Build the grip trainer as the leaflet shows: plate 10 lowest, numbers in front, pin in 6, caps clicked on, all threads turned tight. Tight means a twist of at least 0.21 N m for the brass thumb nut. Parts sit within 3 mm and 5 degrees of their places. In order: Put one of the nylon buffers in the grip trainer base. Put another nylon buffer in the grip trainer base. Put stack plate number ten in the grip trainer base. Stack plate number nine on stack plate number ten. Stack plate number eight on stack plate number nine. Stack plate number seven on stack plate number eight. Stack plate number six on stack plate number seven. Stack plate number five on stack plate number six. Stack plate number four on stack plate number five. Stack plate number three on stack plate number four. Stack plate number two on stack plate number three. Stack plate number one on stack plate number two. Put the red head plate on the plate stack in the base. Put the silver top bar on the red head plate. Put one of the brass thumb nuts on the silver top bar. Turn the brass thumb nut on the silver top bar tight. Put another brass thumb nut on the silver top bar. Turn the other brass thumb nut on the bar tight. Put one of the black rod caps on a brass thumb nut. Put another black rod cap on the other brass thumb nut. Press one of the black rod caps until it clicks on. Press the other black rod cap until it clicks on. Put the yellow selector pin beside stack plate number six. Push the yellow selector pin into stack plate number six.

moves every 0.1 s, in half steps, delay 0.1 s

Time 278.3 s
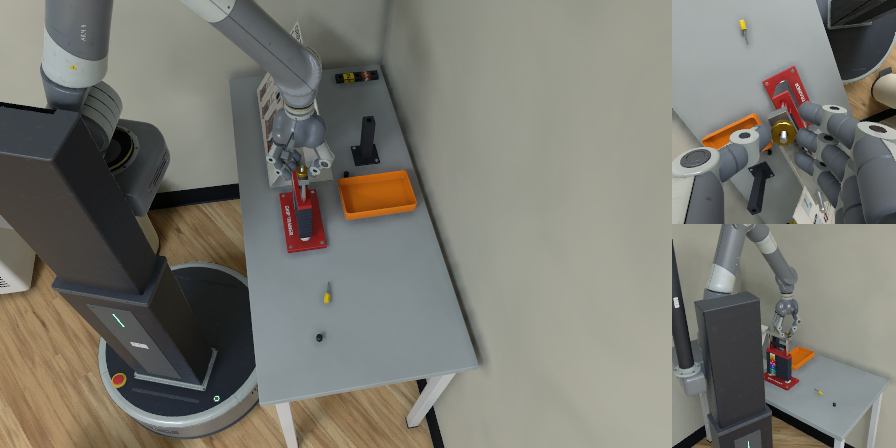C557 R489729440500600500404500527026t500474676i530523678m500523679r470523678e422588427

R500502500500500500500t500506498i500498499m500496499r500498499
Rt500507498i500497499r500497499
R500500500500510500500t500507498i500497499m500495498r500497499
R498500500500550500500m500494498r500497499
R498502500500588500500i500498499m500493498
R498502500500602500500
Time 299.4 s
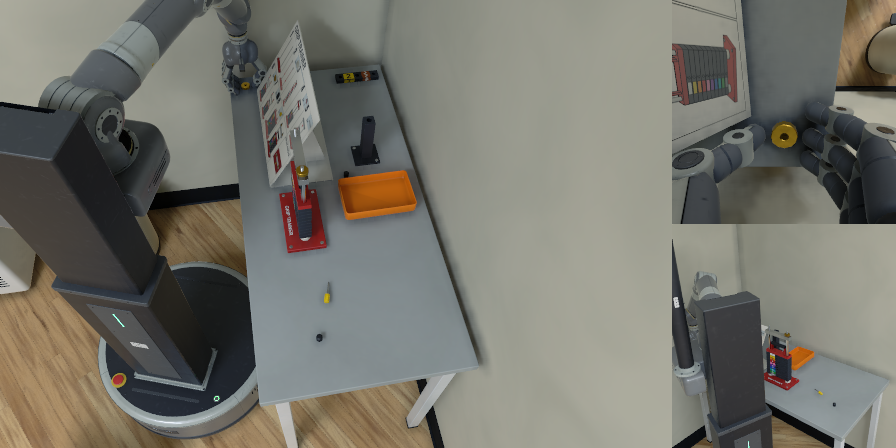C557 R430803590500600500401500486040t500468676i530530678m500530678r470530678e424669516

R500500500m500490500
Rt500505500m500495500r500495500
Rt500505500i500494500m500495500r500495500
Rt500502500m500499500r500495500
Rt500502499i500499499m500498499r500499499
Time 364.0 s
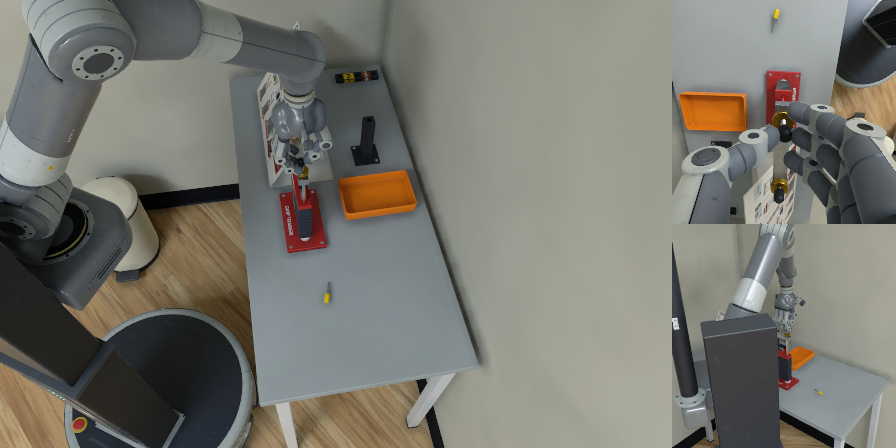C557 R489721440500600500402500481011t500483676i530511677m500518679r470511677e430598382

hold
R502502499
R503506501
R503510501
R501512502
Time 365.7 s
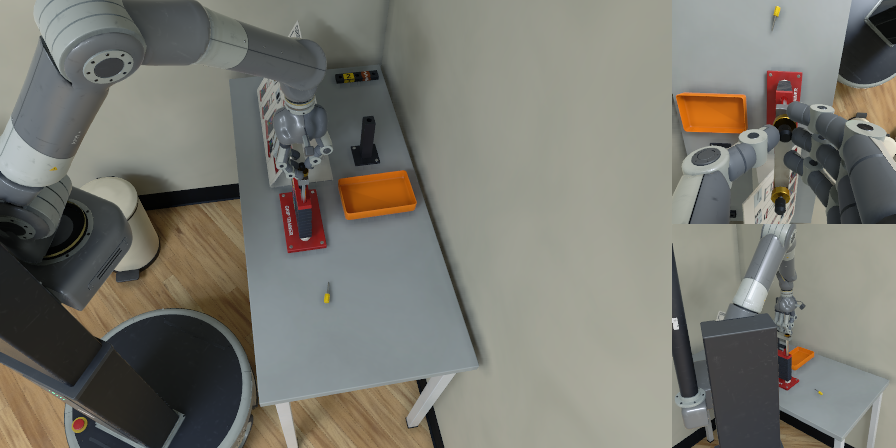C557 R489725440500600500402500481012t500483676i530511677m500518679r470511677e432599382

Rt500497500i500504500m500503500r500504500
Rt500496499i500505500m500504499r500505500
Rt500488500i500514501m500511500r500514501
Rt500484500i500518501m500514500r500518501
Rm500510500
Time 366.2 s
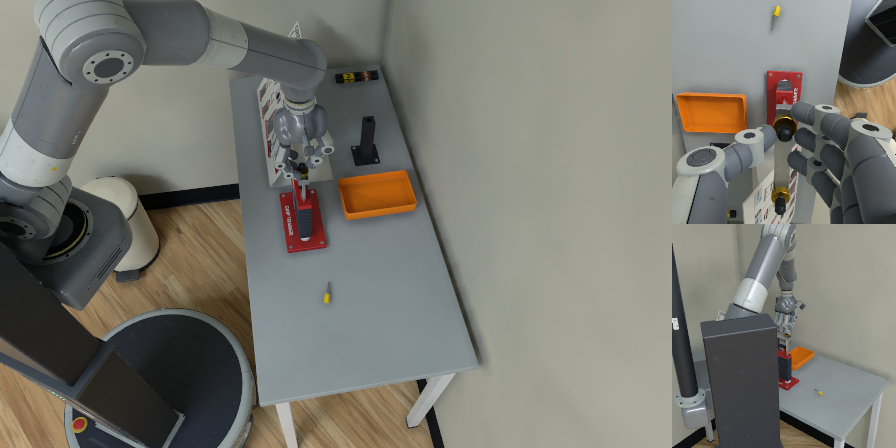C557 R489725440500600500402500481027t500475676i530521677m500526679r470521677e432599382

Ri500509500r500509500
Ri500504500r500504500
hold
R500502500
R499514498
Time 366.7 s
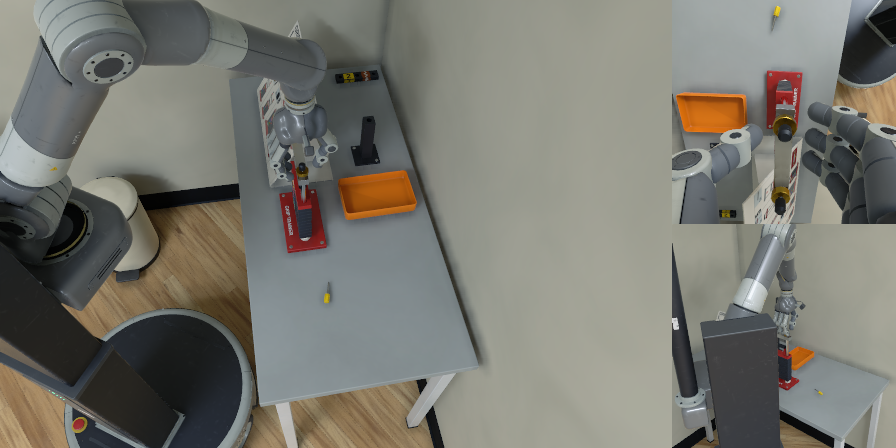C557 R489725440500600500402500481046t500464676i530533678m500533678r470533678e432599382

R499530498
R499556498
R500580500
R500588500
R498584501
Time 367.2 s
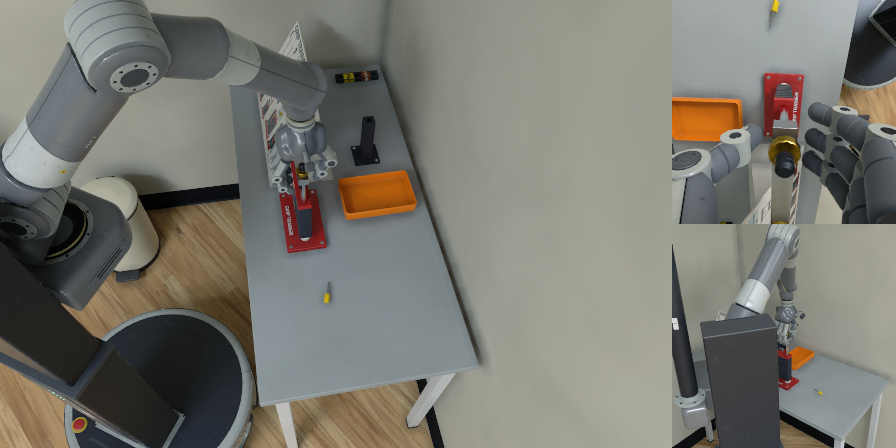C557 R489742440499600500402499481046t500464676i530533678m500533678r470533678e441606385

R497564499
R500542500
R500528500
R500524500
R500522500
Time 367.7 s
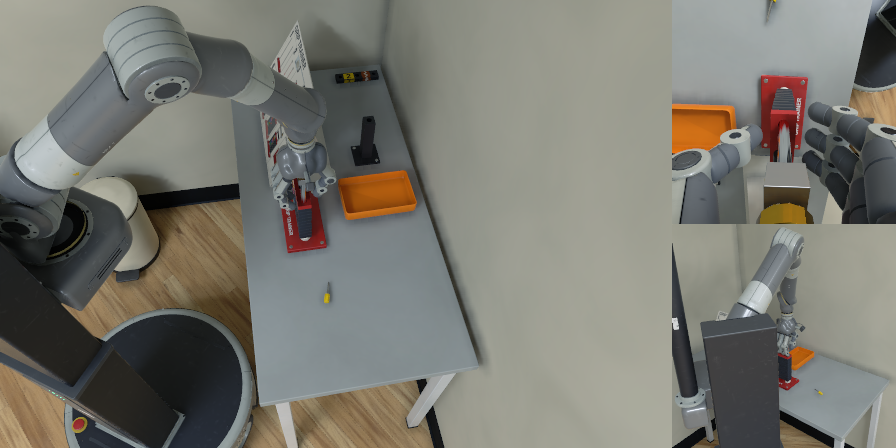C557 R489754440500600500402500481046t500464676i530533678m500533678r470533678e447612388

R499528498
R499532498
R497534499
R496536497
hold
hold
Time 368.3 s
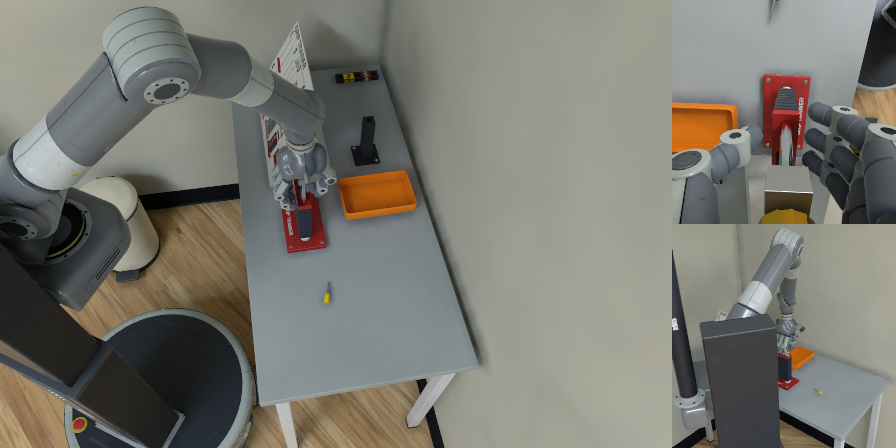C557 R489754440501600501402501481046t500464676i530533678m500533678r470533678e447612388

R496522497
R496508497
R496488502498500501500
R496470511
R493468537
R488478563
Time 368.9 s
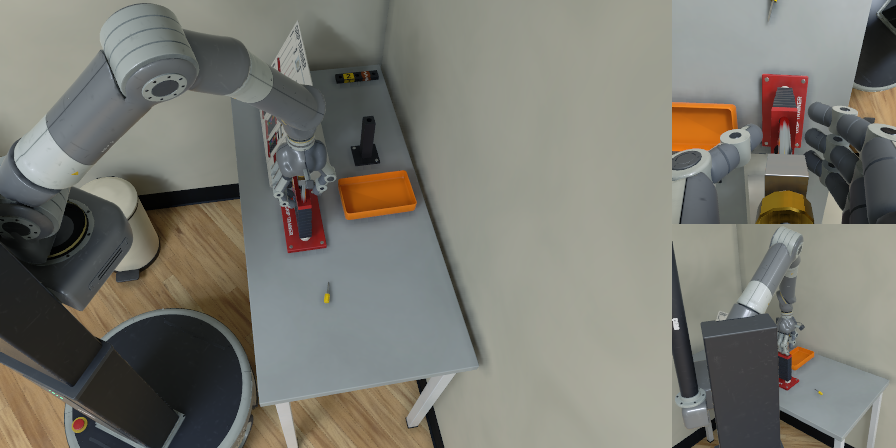C557 R489750442500600500402500481046t500464676i530533678m500533678r470533678e444610389

R483492585
R481500595
R482504588
R485508576
R491518546
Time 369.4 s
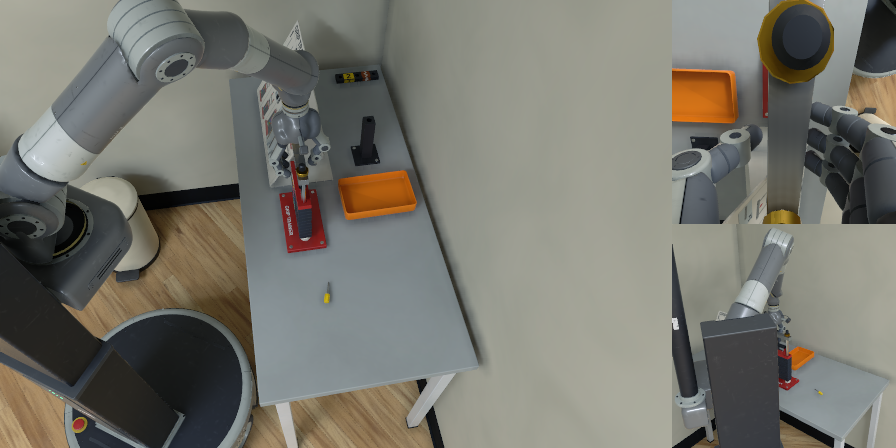C557 R484749465500600500402500481046t500464676i530533678m500533678r470533678e445615403

R497524517
R501526502
R500524500
R498522501
R497528499
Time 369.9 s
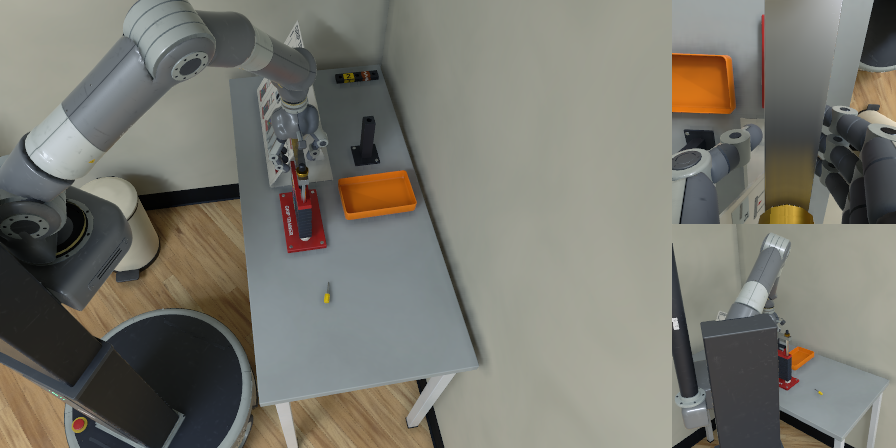C557 R483754470501600500402501481046t500464676i530533678m500533678r470533678e447618406

R499532498
R499534498
R496536497
hold
hold
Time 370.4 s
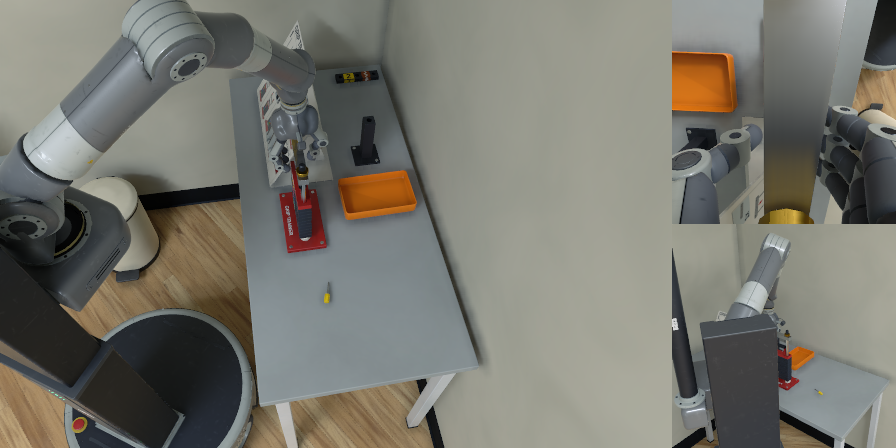C557 R484754470501600501402502481046t500464676i530533678m500533678r470533678e447618406

Rt500497501i500505501m500503501r500505501
Rt500483505i500523504m500517504r500523504
Rt500463505i500556499m500537504r500556499
Rt500451500i500572487m500547500r500572487
Rt500460497i500558482m500541496r500558482
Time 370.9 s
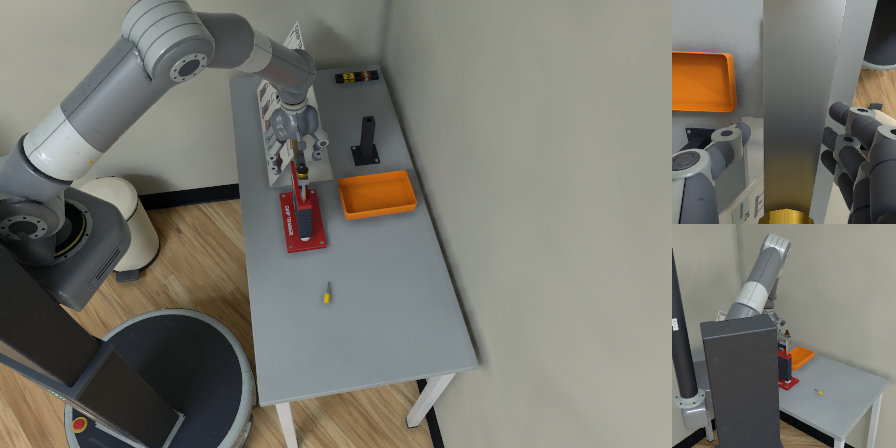C557 R484754470501600501402502481108t500435682i530583679m500566683r470583679e447619406

Ri500534484m500524495r500534484
Rt500485495i500516489r500517489
Ri500511492r500511492
Rt500495498i500509493r500509493
R496532497t500498499
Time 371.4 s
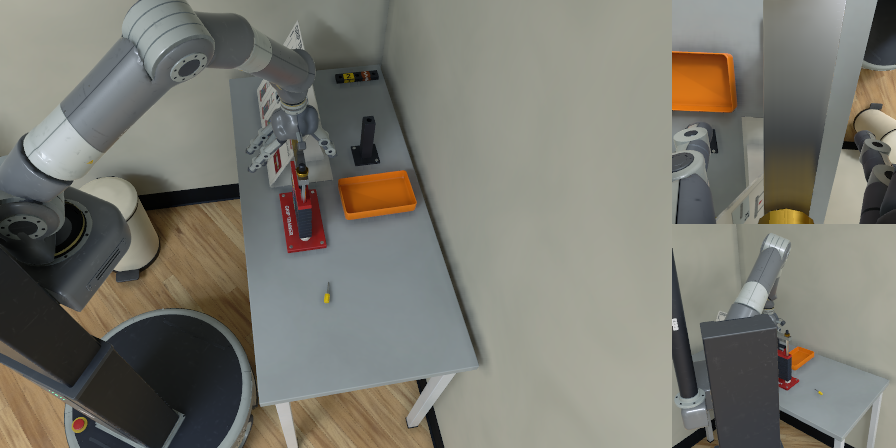C557 R484754470501600501402502481152t500408676i530622659m500590678r470622659e447619406

R496524497
R496506497
R496480497
R499444498
R499408498
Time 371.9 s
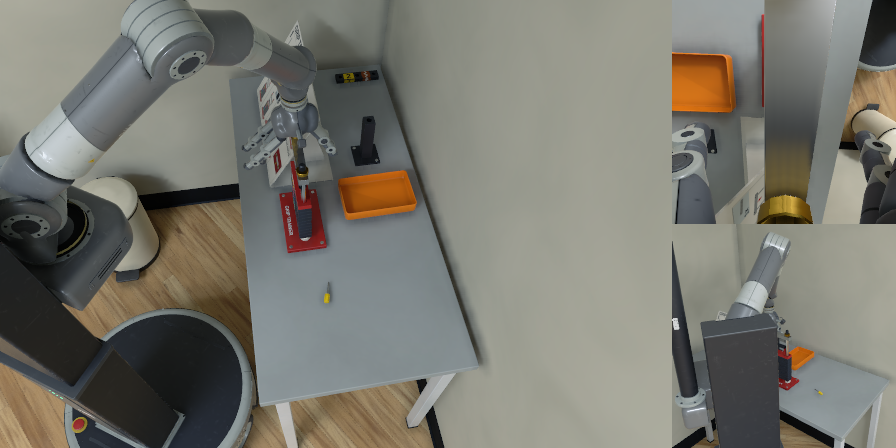C557 R483748470500600500402500481152t500407676i530625657m500590678r470625657e445615404

R500394496
R501394493
R508406474500504500500t500508500m500492500
R512424446498510501500t500512500m500488500
R515454418499514503500t500511500
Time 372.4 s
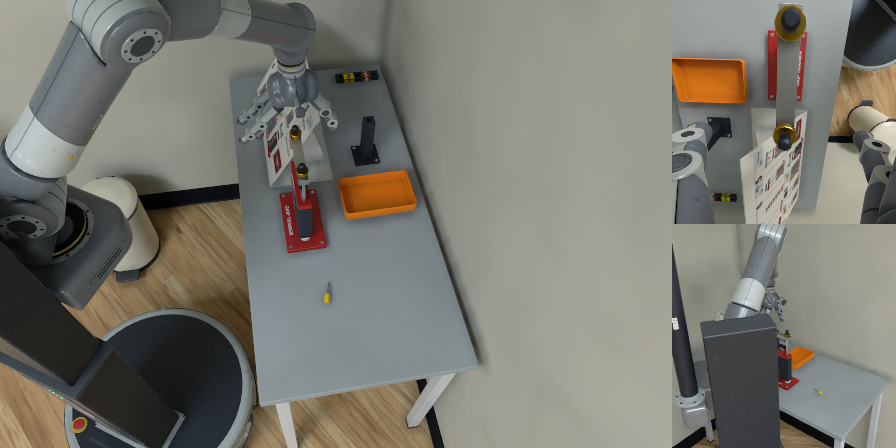C557 R484722463501600500401501484145t500414677i530625657m500583679r470625657e433602395

R519484398501514502500t500509499m500490499e477474442
R521512389500512500500t500508499m500490499e487482444
R521530389498510501500t500507500m500489500
R519550398498508501500t500507500m500488500
R520570411500506500500t500507500m500488500
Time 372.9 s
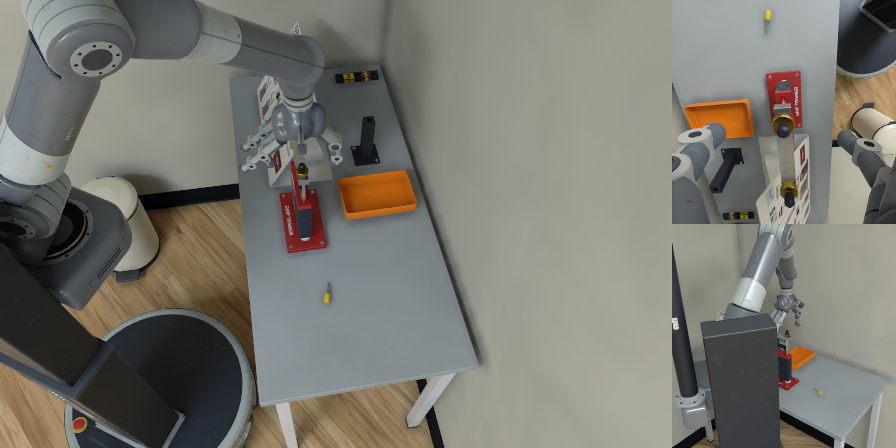C557 R490726434500600500400500495117t500426676i530625657m500567678r470625657e430598381

R520586424500506500500t500507500m500488500
R522598434498506501500t500508500m500488500
R524604442500504500500t500508500m500488500
R523606445499506498500t500509500m500488496
R523606445499506498500t500509500m500488490
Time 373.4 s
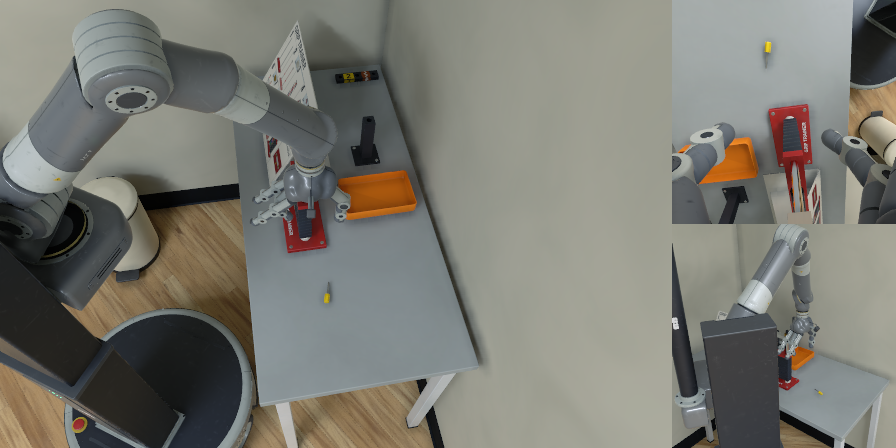C557 R496753416500600500400500500088t500436676i530625657m500548677r470625657e444609376

R524606447499504498500t500510500m500487484
R523606445499506498500t500510500m500489486
R523606445t500510499m500490491
R524602447501504497500t500511494m500490497
R523596450501506497500t500512489m500494499
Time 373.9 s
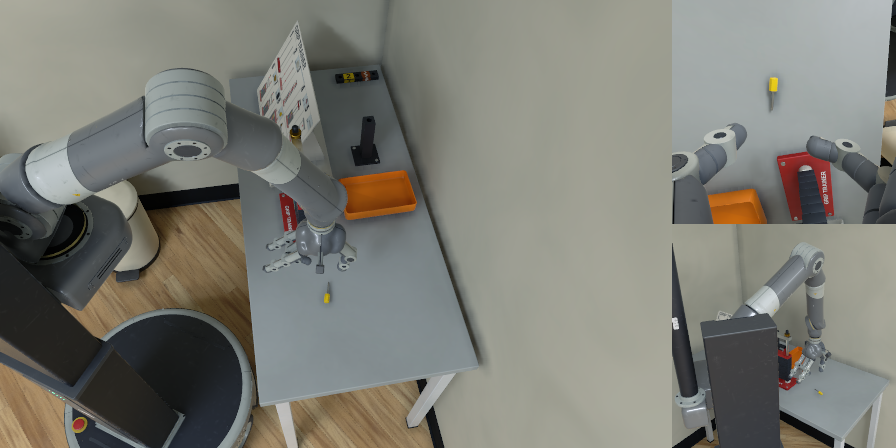C557 R502782400500600500400500505056t500451675i530625657m500530660r470625657e460628373

R518580458t500512485m500495500
R513556472499502498500t500513486m500496500
R508530485499502498500t500510491
R502510495t500507496
Rt500505499
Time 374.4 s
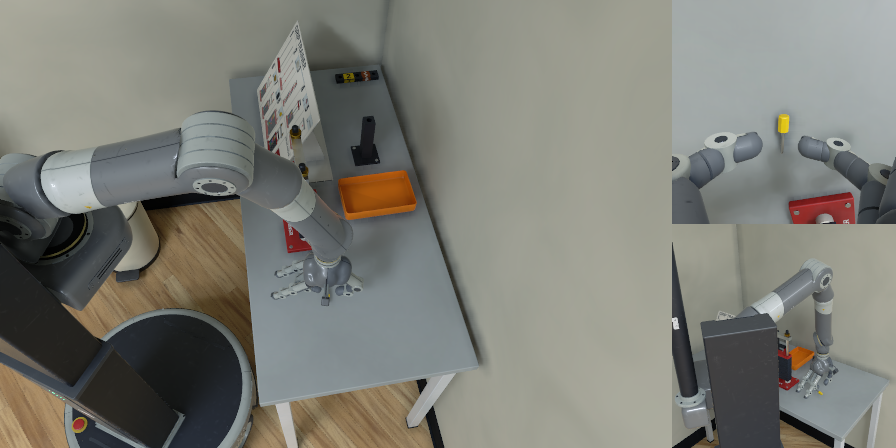C557 R505796393500600500400500508032t500468657i530625657m500523660r470625657e465639370

R500500500500500500500t500505501
R500500500m500499500
Rt500505499i500498502m500494498r500498502
R500504500t500501499i500499500m500498499r500499500
R498516501t500504498i500497502m500494497r500497503
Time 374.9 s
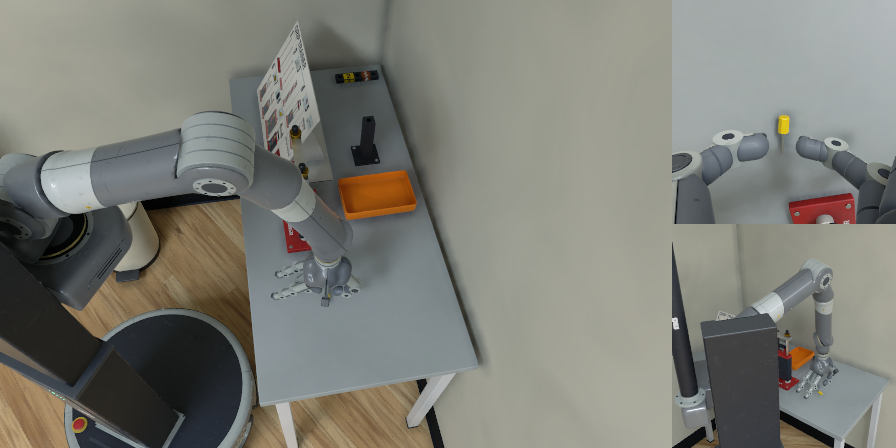C557 R505796393500600500400500508022t500474657i530623658m500520659r470624658e465639370

R500530500500498500500t500501501i500502498m500503501r500501499
R500542500r500504496
R497542499500498500500i500505496r500503497
R500534500i500505496
R500524500i500503497
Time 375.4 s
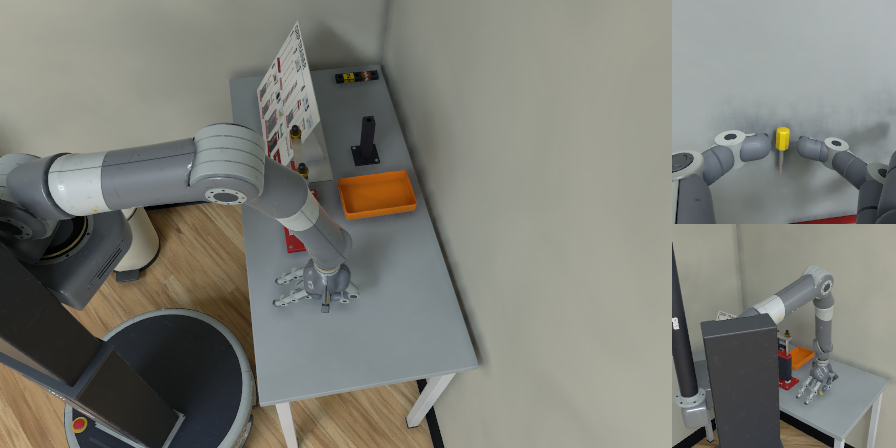C557 R505806393500600500400500506024t500475658i530623658m500522660r470625657e469647372

R500516500
R500508500
Ri500503497
Rt500499500
Rt500504500i500503497m500496500
Rt500505500
Rm500495500
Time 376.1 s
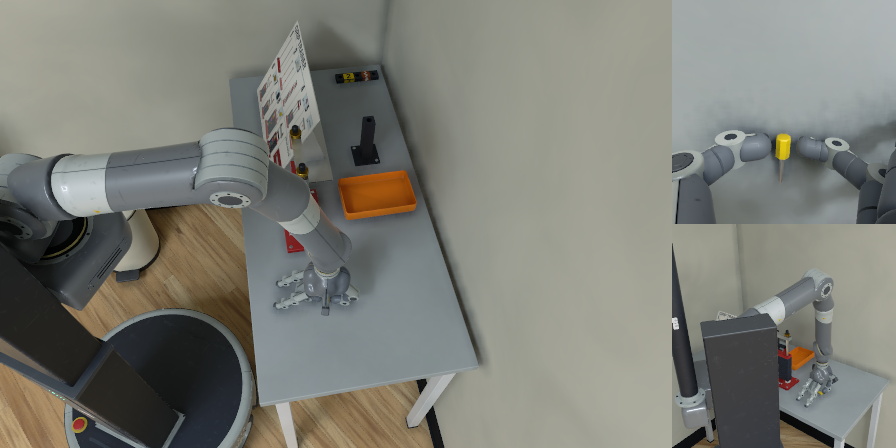C557 R505808393500600500400500506021t500476658i530622659m500521660r470625657e469649372

Rt500504500m500496500
Ri500503497m500496500
Rt500503500m500496500
Rt500503500m500496500
Rt500499500m500499500
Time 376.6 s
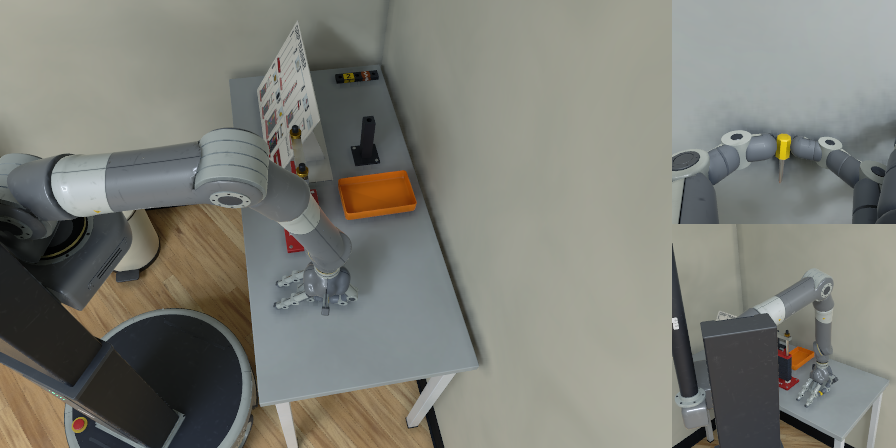C557 R505808393500600500400500506011t500481658i530621660m500515660r470625657e469649372

Rt500501499i500501499m500497498r500496503
Ri500497503m500496498r500493506
Rt500503499i500494505m500495498r500493506
Ri500493506r500492506
Ri500492506r500492506
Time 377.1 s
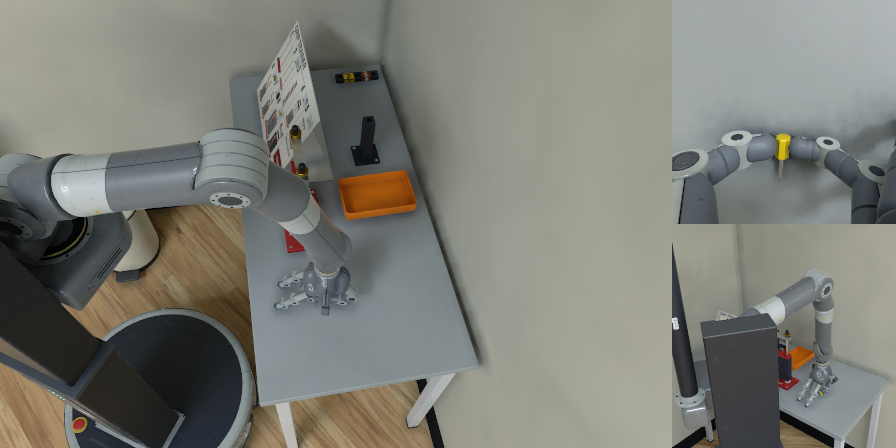C557 R505808393500600500400500506010t500481658i530619662m500514659r470619662e469649372

Rr500492506
Ri500494505r500492506
Rr500492505
R504502500t500503499r500492505
R504498500
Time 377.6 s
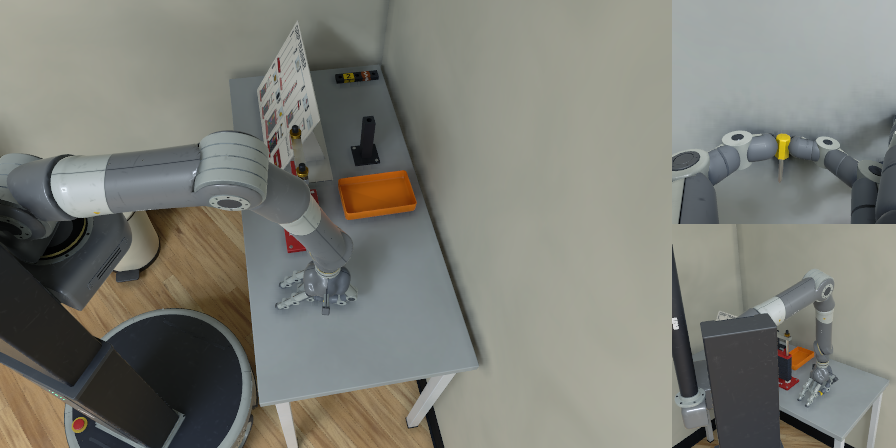C557 R505808393498600500400498506010t500481658i530615665m500514659r470614665e469649371

R503492501r500492505
R503486501r500492505
R502478499t500503498r500492505
R496470502499502498500i500498501r500493504
R484466514502512499500
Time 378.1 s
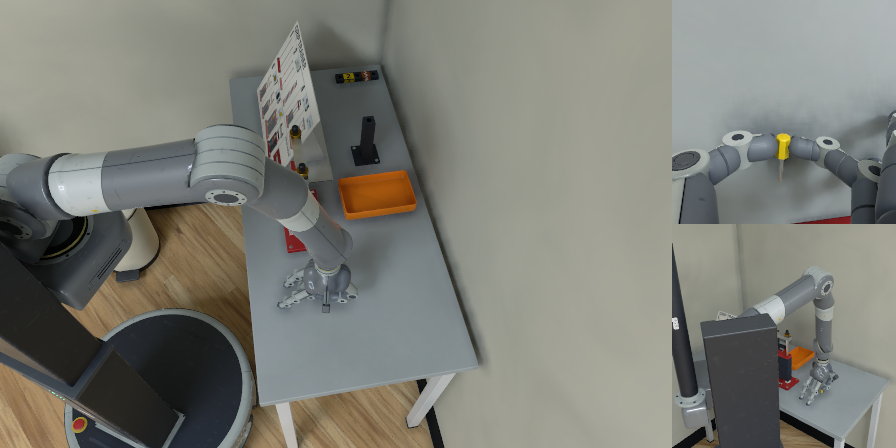C557 R505803393500600500400500507009t500482658i530611668m500514659r470604672e467645371

R469466528507526501500i500498501r500496502
R447472547512544501500i500496502
R428478563514560502500
R416482575516568501500i500495503
R411484579517568499500i500495503
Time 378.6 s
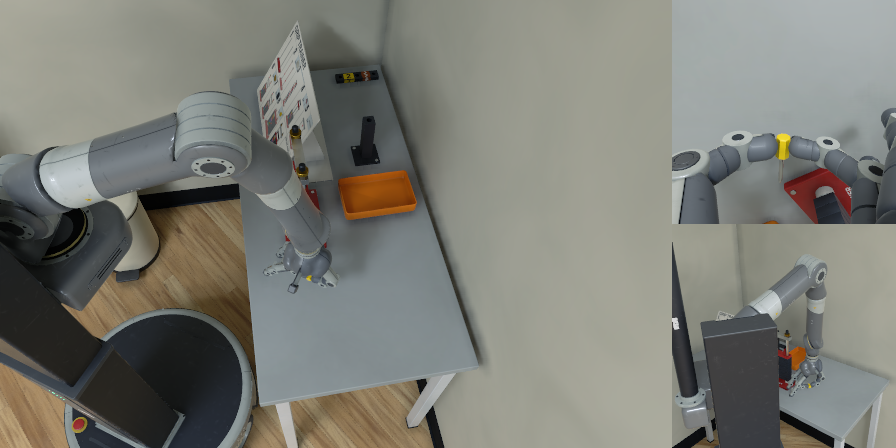C557 R489795408502599511414496550009t500482658i530606671m500514659r470600674e463633379

R411486584514558498500
R417486587512546497500
R430486595509540496500
R446488601507540497500
R464488603508546494500e452492600
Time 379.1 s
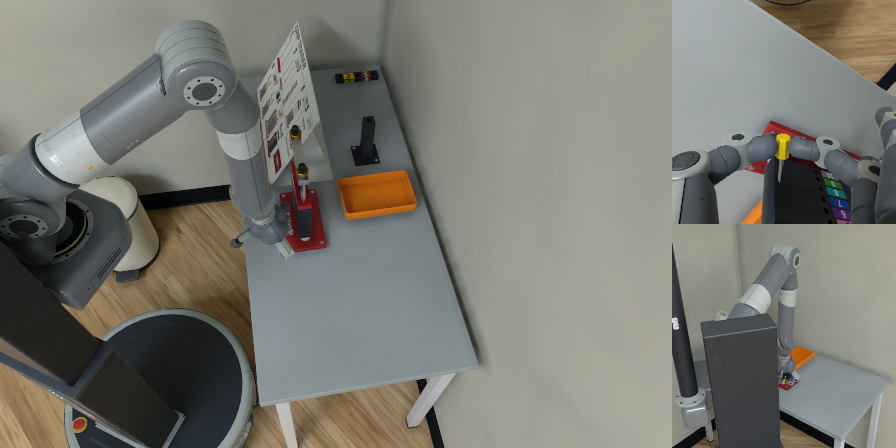C557 R469791434513597518446492584009t500482658i530602673m500514659r470600674e452626408

R480490598509552491500
R488492574507544492500
R495494551506530495500
R498498525503516496500
R501500506502504499500
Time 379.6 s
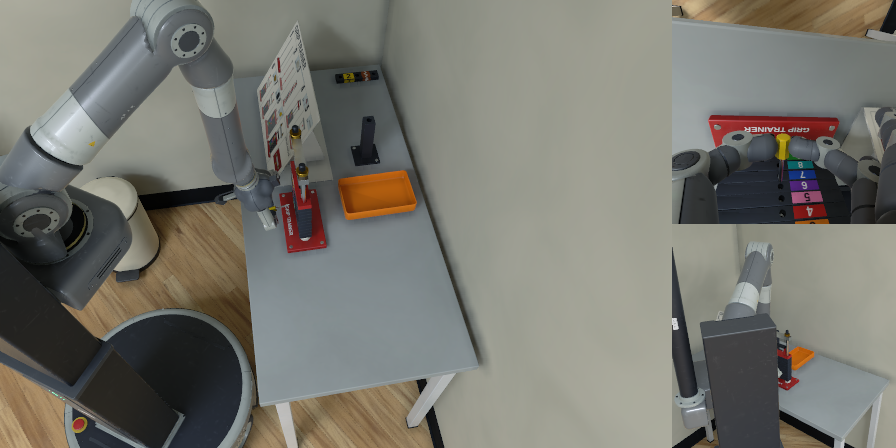C557 R466790451525595517477489597009t500482658i530602673m500514659r470600674e441626427

R500500500
hold
R500500500
R510498502
R520496504499500503500
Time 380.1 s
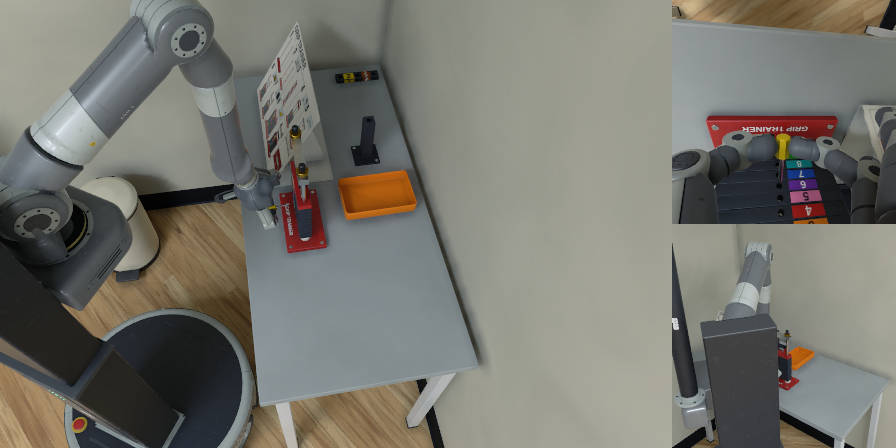C557 R467789452525595518477488597009t500482658i530602673m500514659r470600674e442626426

R519500502
R512504501
R508504503
R508504503
R512502501
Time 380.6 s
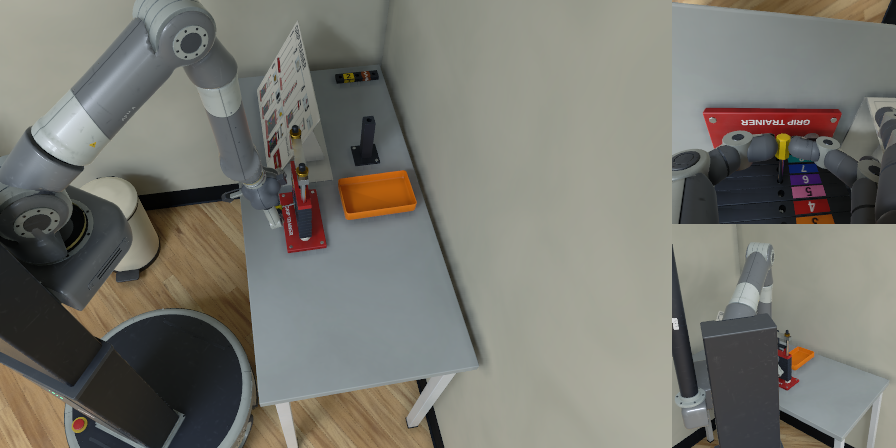C557 R470790452524596517477488597009t500482658i530602673m500514659r470600674e443627425

R516498501
R517494503
R515494504t500502499i500499500m500497499
Rt500501500m500499500
Rt500499500i500501500m500501500
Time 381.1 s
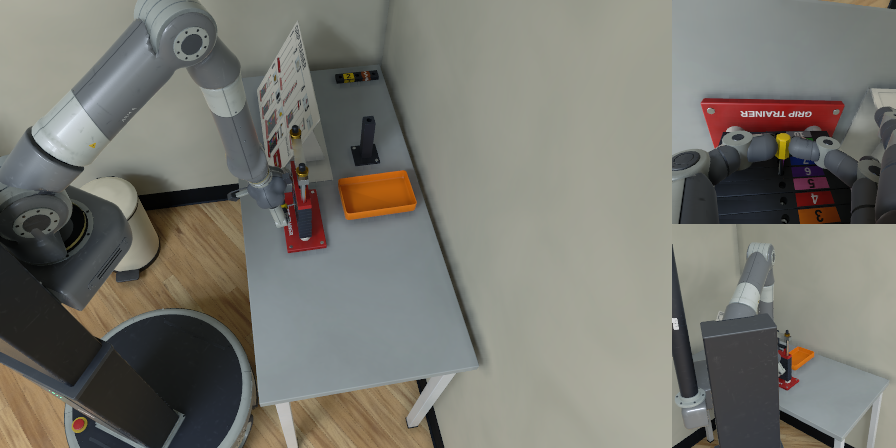C557 R474789453524596517477488597009t500482658i530601674m500514660r470600674e443627425

R504500500t500497500i500501500m500502500
Rt500496500m500503500
Rt500495500m500504500
Ri500511493m500505500r500512493
Rt500498500i500514491r500516490
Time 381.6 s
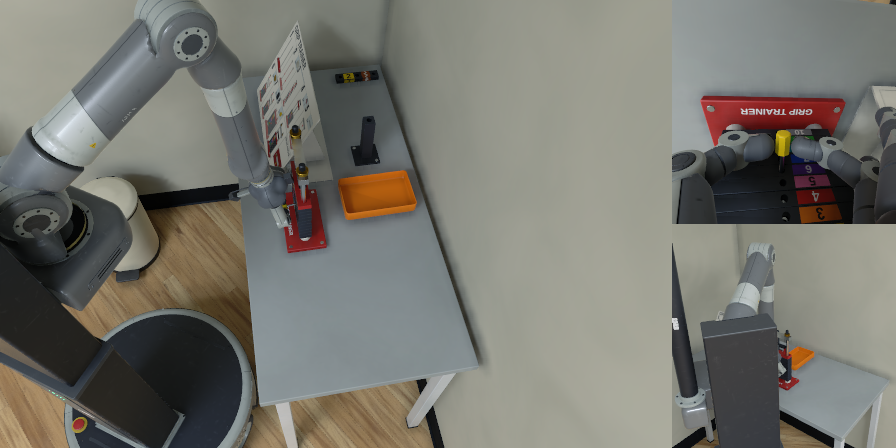C557 R474789453524596517477488597019t500477658i530604672m500519660r470602673e444627425

Ri500514490r500516490
Ri500512491r500513491
R497500499499500498500i500510492r500510493
R491504500497502488500r500507494
R482506500496504478500i500503497r500502498
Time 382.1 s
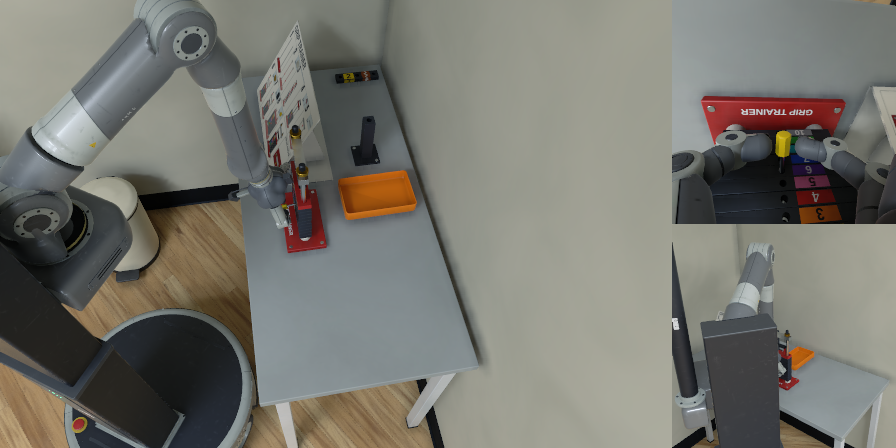C557 R474790453527595516477490597022t500476658i530623659m500521660r470622659e441627428

R473508499497504470500r500503497
R474508497497506466500i500501499r500505496e446528578
R477508493495506467500i500504496
R480504496494504469500r500503497
R488502497497502479500i500504496
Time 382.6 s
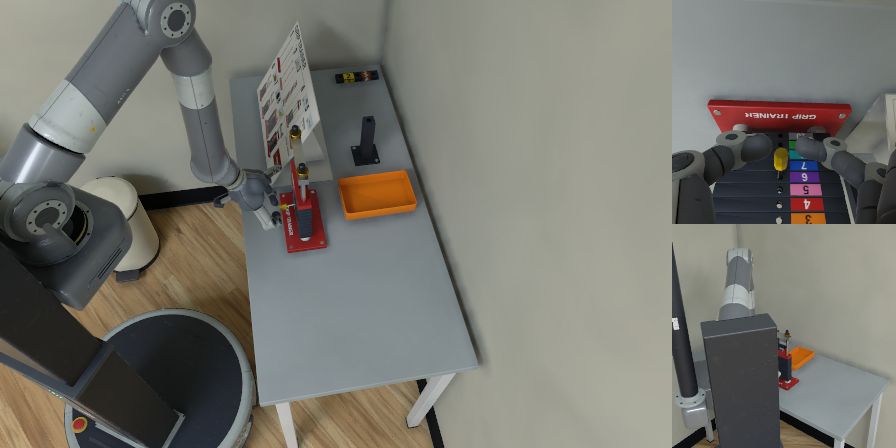C557 R468791452553584512480499598022t500476658i530622659m500521660r470625657e427634447

hold
R501500497
hold
hold
hold
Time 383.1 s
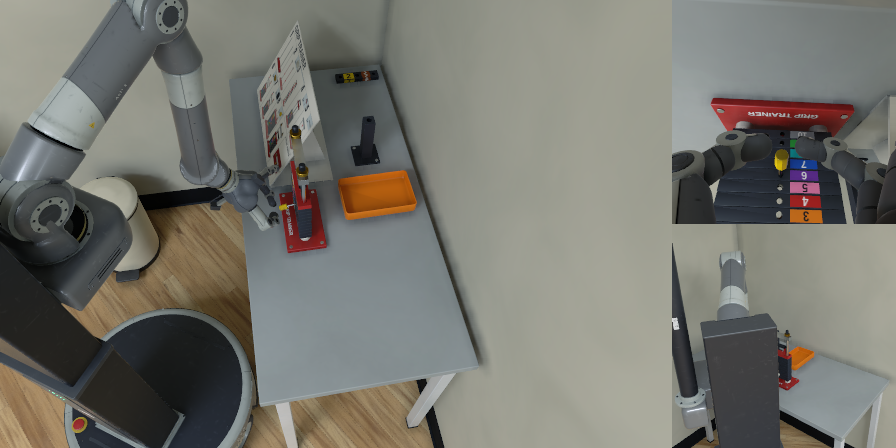C557 R468791452556582511480500598022t500476658i530622659m500521660r470625657e425636449

R506504480
R513504461
R518498472
R519492493
R517488503
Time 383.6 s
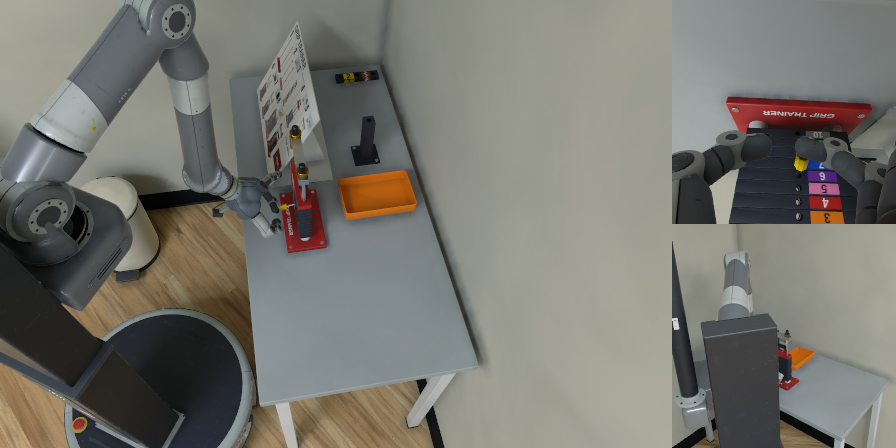C557 R471791446556582511480500598022t500476658i530622659m500521660r470625657e429636447

R517486503
R521486503m500501501
R517492503
R512494503
R510494502
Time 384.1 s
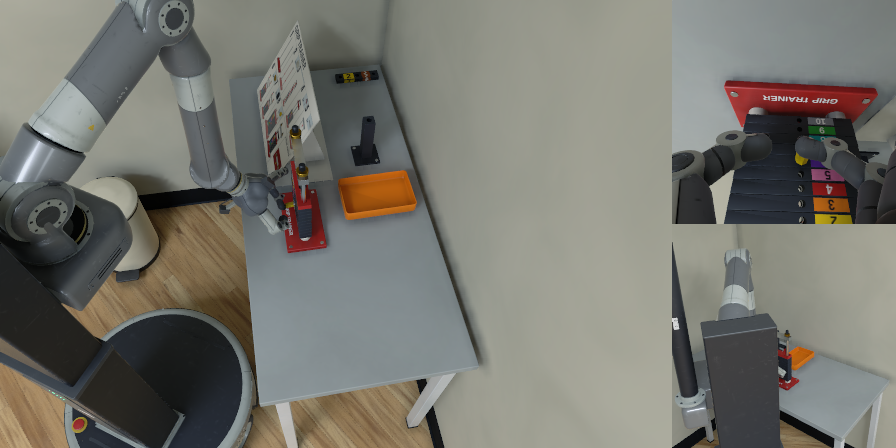C557 R475788447556582511480500598022t500476658i530622659m500521660r470625657e429633445

R510496502
hold
R505500502
R503500501
R488500497e500500500
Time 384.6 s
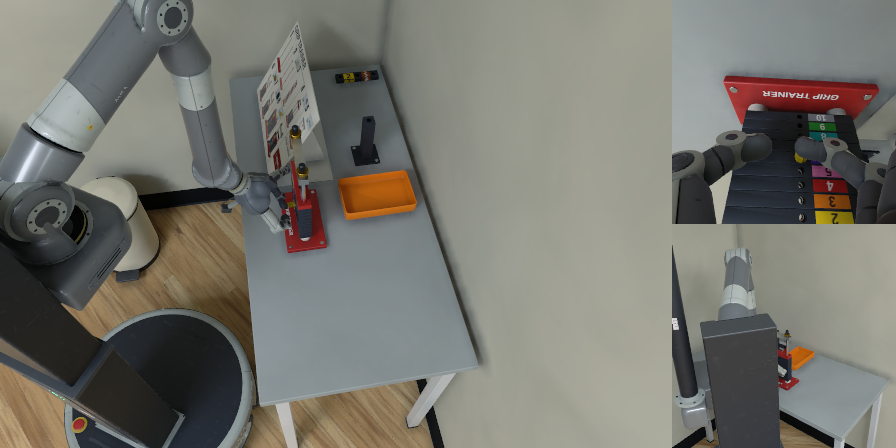C557 R476788448556582511480500598021t500476658i530622659m500521659r470625657e429633444

R473500495e495500504
R468498493e488498508
R469494495e486496507
R477486502e484488503
R481476507e478476499
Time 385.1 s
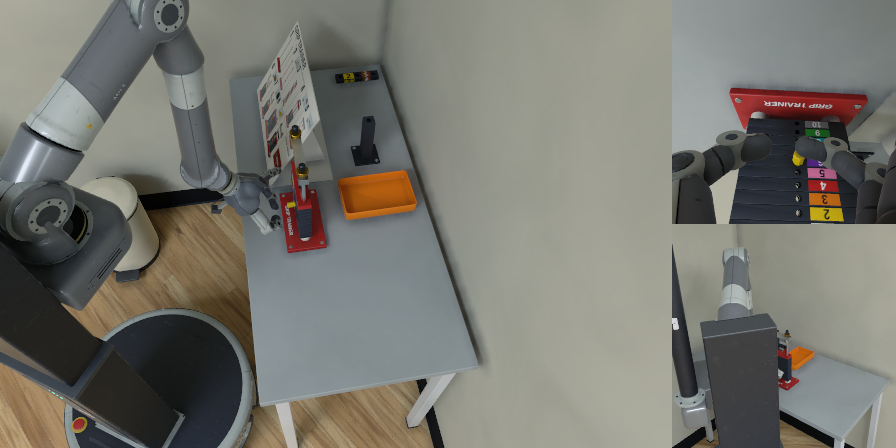C557 R469786447556582512480500598022t500476658i530622659m500521660r470625657e427631445

R476462514e463462497
R469450519t500496500m500504500e451452494
R474456515t500493500m500507500e456458492
R482470509e469472495
R492486506e483486497
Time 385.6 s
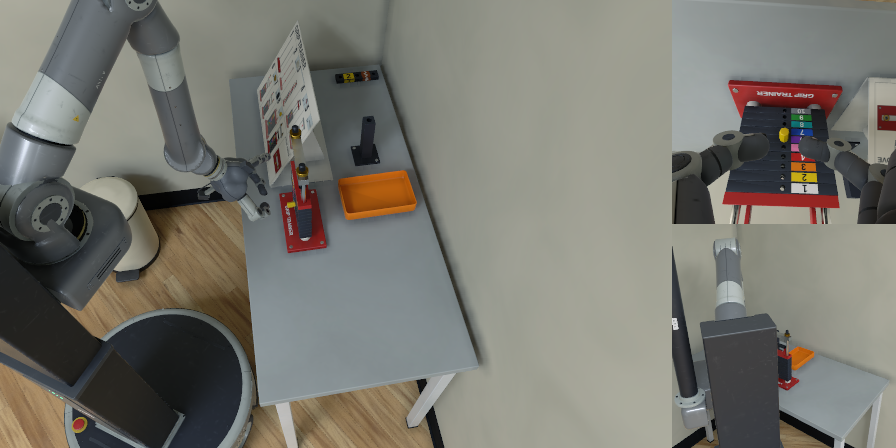C557 R462775450556582512480500598032t500471658i530622659m500527660r470625657e416620444

Re496498500
hold
hold
R497490504500502500500t500497501m500503500
R494476510500504500500t500492505m500512508
R487460515499508498500t500487514m500519518
